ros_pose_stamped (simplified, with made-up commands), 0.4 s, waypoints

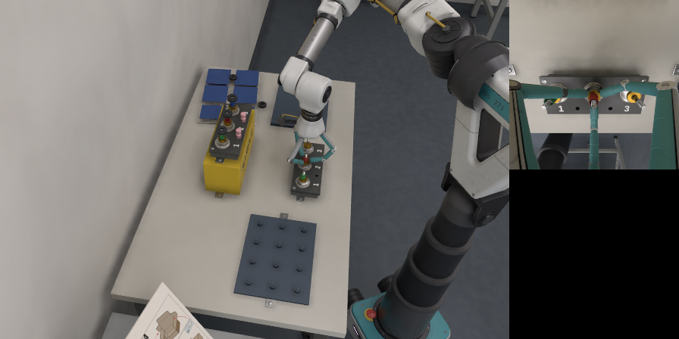R 247 -384 30, 0 0 -100, -87 -50 0, 24, tips 0 -18 167, 16 9 167, -16 9 167. Base. Camera 743 461 1063, -25 -63 -74, -94 35 2
pose: {position: {x: 0.2465, y: -0.3837, z: 0.0304}, orientation: {x: -0.865, y: 0.501, z: 0.001, w: 0.001}}
gripper: {position: 0.0235}
thumb: {thumb_x: 0.0000, thumb_y: -0.0181, thumb_z: 0.1666}
index: {index_x: 0.0158, index_y: 0.0087, index_z: 0.1672}
middle: {middle_x: -0.0158, middle_y: 0.0093, middle_z: 0.1671}
base: {forward: 0.0000, left: 0.0000, turn_left: 0.000}

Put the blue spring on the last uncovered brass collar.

pose: {position: {x: 0.2443, y: -0.3898, z: 0.0634}, orientation: {x: -0.871, y: 0.492, z: 0.002, w: 0.001}}
gripper: {position: 0.0246}
thumb: {thumb_x: 0.0000, thumb_y: -0.0191, thumb_z: 0.1676}
index: {index_x: 0.0163, index_y: 0.0086, index_z: 0.1672}
middle: {middle_x: -0.0153, middle_y: 0.0089, middle_z: 0.1670}
